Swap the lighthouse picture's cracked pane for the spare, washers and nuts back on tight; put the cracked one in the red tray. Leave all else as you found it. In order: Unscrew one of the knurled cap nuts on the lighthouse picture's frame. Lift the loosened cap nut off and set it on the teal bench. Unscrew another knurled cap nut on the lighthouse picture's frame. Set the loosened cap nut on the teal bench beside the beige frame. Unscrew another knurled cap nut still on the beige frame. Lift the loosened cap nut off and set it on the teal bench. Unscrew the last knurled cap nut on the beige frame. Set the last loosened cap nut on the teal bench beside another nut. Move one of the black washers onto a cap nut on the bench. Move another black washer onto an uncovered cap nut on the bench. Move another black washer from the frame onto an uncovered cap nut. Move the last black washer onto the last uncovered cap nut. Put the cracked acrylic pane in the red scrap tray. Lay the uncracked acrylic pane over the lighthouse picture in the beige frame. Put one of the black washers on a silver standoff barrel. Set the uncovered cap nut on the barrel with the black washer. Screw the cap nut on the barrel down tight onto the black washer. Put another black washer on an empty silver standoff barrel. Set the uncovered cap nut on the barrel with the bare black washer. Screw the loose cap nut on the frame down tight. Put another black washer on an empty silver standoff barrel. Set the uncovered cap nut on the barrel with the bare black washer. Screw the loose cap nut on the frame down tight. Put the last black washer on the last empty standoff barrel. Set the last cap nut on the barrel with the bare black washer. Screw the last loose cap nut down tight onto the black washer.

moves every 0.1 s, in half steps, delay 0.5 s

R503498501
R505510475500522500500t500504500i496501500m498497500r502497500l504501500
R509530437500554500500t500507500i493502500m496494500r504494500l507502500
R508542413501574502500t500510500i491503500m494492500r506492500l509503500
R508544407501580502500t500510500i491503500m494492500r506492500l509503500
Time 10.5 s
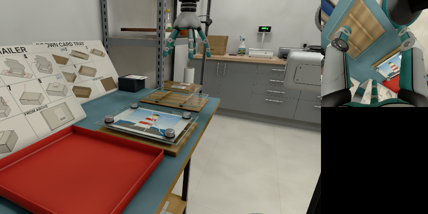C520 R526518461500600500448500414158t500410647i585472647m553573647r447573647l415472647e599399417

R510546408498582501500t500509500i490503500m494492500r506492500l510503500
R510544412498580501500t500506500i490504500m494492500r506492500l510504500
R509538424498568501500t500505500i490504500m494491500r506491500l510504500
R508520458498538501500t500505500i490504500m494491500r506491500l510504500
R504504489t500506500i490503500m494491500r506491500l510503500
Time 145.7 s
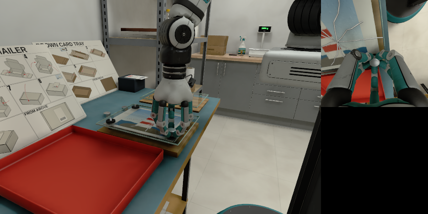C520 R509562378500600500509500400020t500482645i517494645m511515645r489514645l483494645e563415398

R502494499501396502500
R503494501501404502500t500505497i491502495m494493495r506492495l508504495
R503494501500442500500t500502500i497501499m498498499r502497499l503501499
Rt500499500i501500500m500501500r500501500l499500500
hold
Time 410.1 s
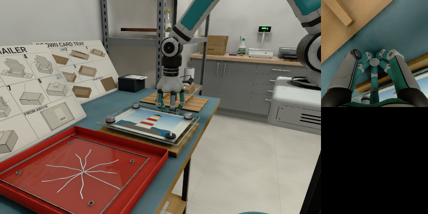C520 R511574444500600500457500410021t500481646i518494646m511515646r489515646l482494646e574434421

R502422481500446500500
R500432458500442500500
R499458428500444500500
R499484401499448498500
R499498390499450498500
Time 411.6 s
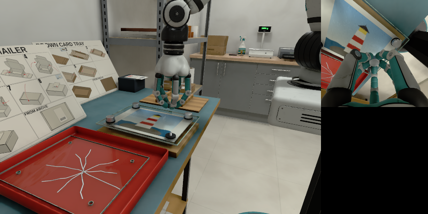C520 R509550397500600501573501432020t500482645i517494645m510514646r489515645l483494645e589425403

R502498504498500501500r507493496
hold
hold
R503522501
R503546501
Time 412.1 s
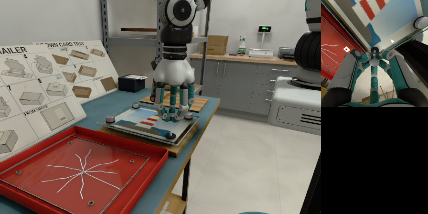C520 R508551377500600501591500458020t500482645i517494645m510514646r489515645l483494645e587426397

R503544501
R503528501500498500500
R504516503500480500500
R504508503500462500500
R503504501500456500500
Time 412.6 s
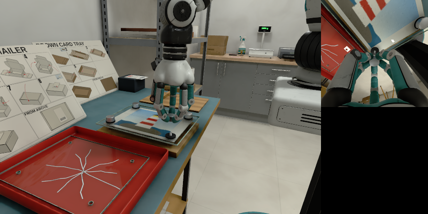C520 R508552377500600500591500458020t500482645i517494645m510514646r489515646l483494645e586427396

R503504501500458500500
R503502501500474500500
hold
hold
R502500499t500507497i490503495m493490494r508492494l510503495
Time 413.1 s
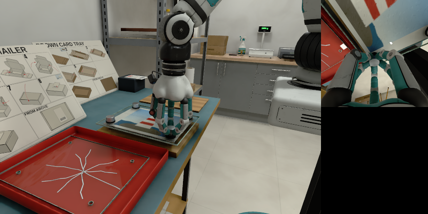C520 R508560377500600500596500471020t500482645i517494645m510514646r489515646l483494645e582429395

R502504499t500508496i489504494m493489493r509491493
Rl511503494
R501498502501506502500m492489493
R501498502501542502500r508491494
R503498501498582501500
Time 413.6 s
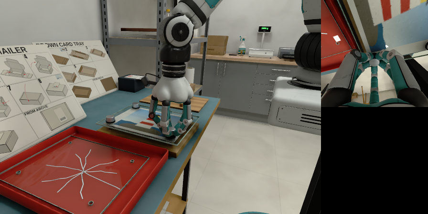C520 R508561377500600500600500491020t500482645i517494645m510514646r489515646l483494645e581429395

R503498501498602501500
R503498501500604500500
R503498501500602500500
R503498501500604500500
R503498501500604500500
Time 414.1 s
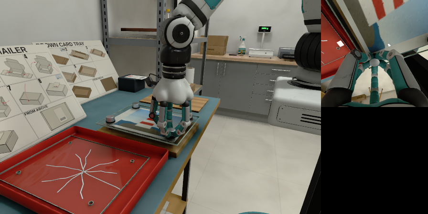C520 R508562377500600500595500469020t500482645i517494645m511514645r490515645l483494645e581429395

R503498501500604500500i489505494m491490493r507490494l511501495
R503498501500604500500
R503498501500602500500
R503498501500602500500
R503498501500604500500
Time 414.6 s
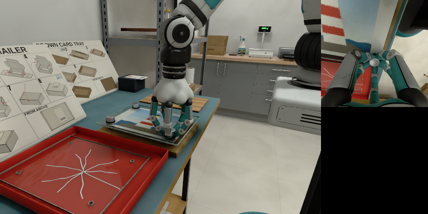C520 R508562377500600500527500404020t500482645i517493645m511514645r490515645l483494645e581429395

R503498501500604500500
R503498501500604500500
R502498499500604500500
R502498499500604500500
R503498501500604500500
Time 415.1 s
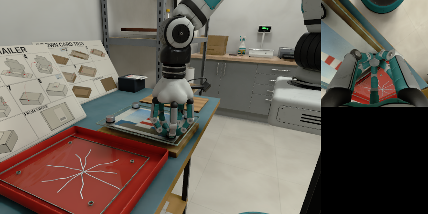C520 R508562377500600500435500424020t500482645i517494645m510514645r489514645l483494645e581429395

R503498501500604500500
R502498499500604500500
R502498499501604502500
R502498499501602502500
R502498499498602501500
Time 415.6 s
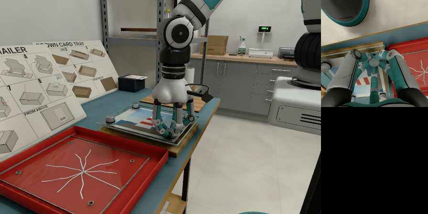C520 R508562377500600500401500512020t500482645i517494645m510514645r489514645l483494645e580430395

R503498501498604501500
R502498499500604500500t500509496m493489493r509491494l511502494
R502498499500604500500
R502498499501604502500
R503498501501604502500
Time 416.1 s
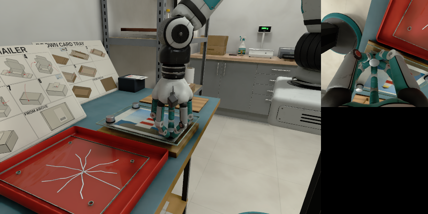C520 R508562377500600500454500589020t500482645i517494645m510514645r489514645l483494645e580430395

R503498501500604500500
R503498501500584500500t500505498i494502497m495494496r505495497l506501497
R502498499500542500500t500501500i499500500m499499500r500499500l501500500
Rt500499500i501500500m500501500r499500500l499500500
R503498501500498500500r499500500
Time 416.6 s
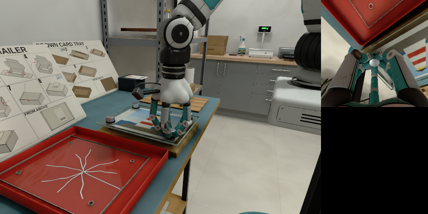C520 R508562377500600500549500587020t500482646i517494645m510514646r489515646l483494645e580430395

R503498501501478502500t500499499i500500499m500500499r499501499l499499499
R502498499500438500500t500499499i501500499m500501499
R502498499500408500500t500496500i503499500m502503500r498503500l496498500
R503498501498398501500i504499500m502502499l497499500
R503496501498396501500t500498500i502499500m502502499r499502500l498500500
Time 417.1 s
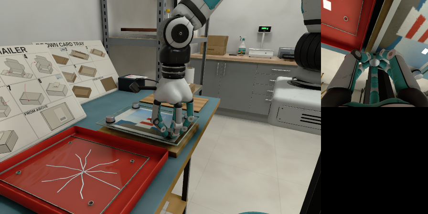C520 R508562377501600500584500555023t500481646i519493646m512516646r488516646l481494646e580430395

R503498501500396500500t500499500i501500500m502502500l499500500
R503498501500396500500t500498500i501500501r499501500l498500501
R503498501500398500500t500498501m501501501r499502501
R504498503500398500500i502500501
R503498501500396500500l499499501
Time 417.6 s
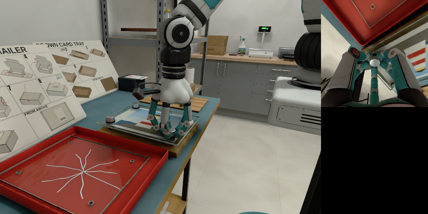C520 R508562377500600500529500596030t500477646i522493645m513518645r486518646l478493645e581429395

R503498501500396500500
R503498501500398500500
R503498501500398500500
R501498502500396500500
R501498502500396500500
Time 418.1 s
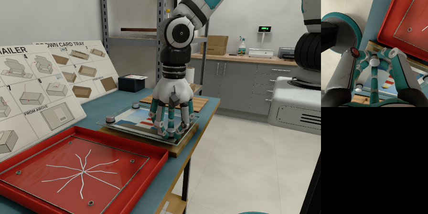C520 R508562377500600500436500577034t500475647i523493646m515520646r485520646l477493646e581429395

R503498501500398500500
R503498501500398500500
R503498501500396500500
R503498501500396500500
R503498501500398500500
